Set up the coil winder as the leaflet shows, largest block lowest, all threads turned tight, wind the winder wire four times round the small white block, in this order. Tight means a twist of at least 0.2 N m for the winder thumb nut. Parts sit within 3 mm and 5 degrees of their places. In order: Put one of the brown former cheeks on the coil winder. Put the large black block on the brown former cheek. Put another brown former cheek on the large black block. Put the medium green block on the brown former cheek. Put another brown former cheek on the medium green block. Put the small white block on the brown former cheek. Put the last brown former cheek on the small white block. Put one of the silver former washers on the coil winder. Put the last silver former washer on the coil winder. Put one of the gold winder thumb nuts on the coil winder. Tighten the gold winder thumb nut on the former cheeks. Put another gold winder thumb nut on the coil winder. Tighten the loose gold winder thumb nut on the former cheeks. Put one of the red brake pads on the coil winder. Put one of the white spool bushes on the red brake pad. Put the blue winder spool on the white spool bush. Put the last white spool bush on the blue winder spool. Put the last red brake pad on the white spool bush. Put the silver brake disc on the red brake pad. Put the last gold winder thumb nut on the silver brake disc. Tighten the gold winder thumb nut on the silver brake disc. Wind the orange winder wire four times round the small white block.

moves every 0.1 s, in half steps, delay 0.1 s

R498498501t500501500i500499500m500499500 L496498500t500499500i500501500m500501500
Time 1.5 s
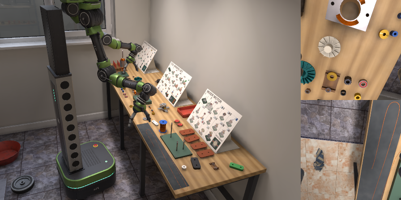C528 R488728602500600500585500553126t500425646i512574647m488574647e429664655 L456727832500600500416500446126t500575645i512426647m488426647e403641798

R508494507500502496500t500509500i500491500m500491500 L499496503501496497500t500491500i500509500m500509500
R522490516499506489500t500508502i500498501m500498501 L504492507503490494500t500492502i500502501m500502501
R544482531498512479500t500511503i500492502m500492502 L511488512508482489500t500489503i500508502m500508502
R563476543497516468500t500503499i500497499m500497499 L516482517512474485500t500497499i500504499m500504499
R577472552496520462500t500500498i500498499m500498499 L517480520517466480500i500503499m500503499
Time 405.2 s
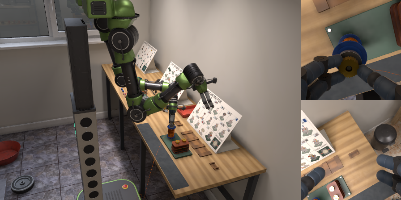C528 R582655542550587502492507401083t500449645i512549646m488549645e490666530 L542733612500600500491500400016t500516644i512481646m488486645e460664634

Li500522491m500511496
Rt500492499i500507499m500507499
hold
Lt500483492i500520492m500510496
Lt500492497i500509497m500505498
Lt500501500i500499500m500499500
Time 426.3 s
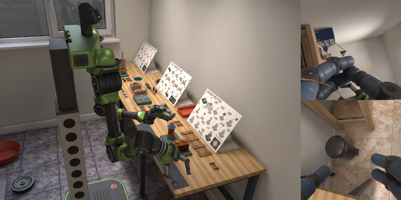C528 R540700453550582471420531449055t500463646i512536647m488536647e463717513 L537690568568474431463407499000t500498642i512496645m488496645e423719634

L493384483482514466500
L497382481484512470500
L500382482486510473500
L502380486489506479500
L502380490492504484500
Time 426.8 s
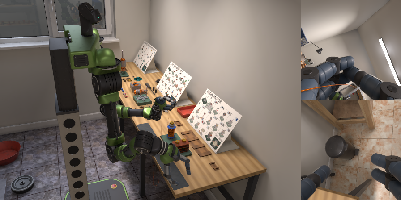C528 R540700453550582471420530449055t500463646i512536647m488536647e463717513 L536667565554453430445418513000t500498642i512496645m488496645e435717630

L498378496493502490500
L494380501493502495500
L491392505
L492410506495500498500
L492442506
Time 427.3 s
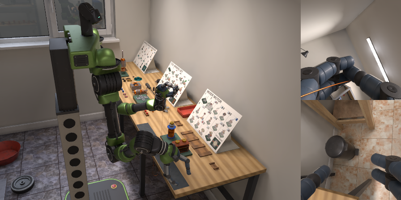C528 R540700453550582471420531449055t500463646i512536647m488536647e462717513 L537643563549445432439423519000t500498642i512496645m488496645e443714626

hold
hold
L496496502
hold
hold
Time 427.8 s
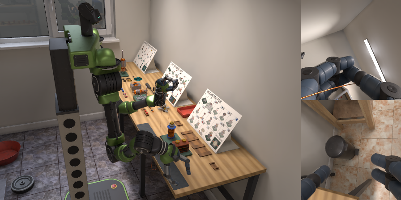C528 R540700453550582471420531449055t500463646i512536647m488536647e462717513 L536636564549444433439423520000t500498642i512496645m488496645e444713626

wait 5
L496488502
L495478503499500498500
L496464505
L496456505497498499500
L497450506497498499500
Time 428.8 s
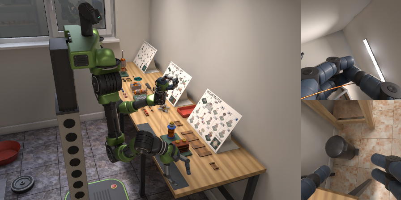C528 R540700453550582471420531449055t500463646i512536647m488536647e462717513 L536633564548444433438424520000t500498642i512496645m488496645e445713625

L497448506496498497500
L497446506496498497500
L497446508496496497500
L497446508496496497500
L495446507496496497500
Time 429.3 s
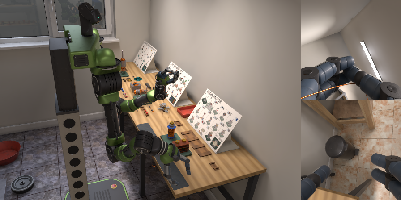C528 R540700453550582471420531449055t500463646i512536647m488536647e462717513 L536623565549442435437425520000t500498642i512496645m488496645e449711624

L495448507496496497500
L495448507496496497500
L496448509496496497500
L496448509496496497500
L496448509496496497500
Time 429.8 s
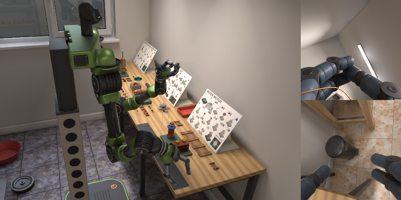C528 R540700453550582471420531449055t500463646i512536647m488536647e462717513 L536612566550439438436426520000t500498642i512496645m488496645e453709622

L494448510496496497500
L493454508496498497500
L495462507496498497500
L496474505
hold
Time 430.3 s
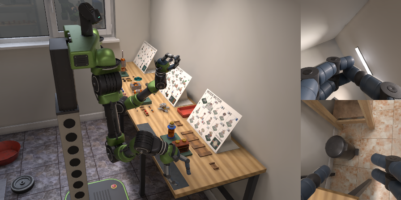C528 R540700453550582471420531449055t500463646i512536647m488536647e462717513 L536603568550437440434428521000t500498642i512496645m488496645e457706621

hold
hold
hold
hold
hold
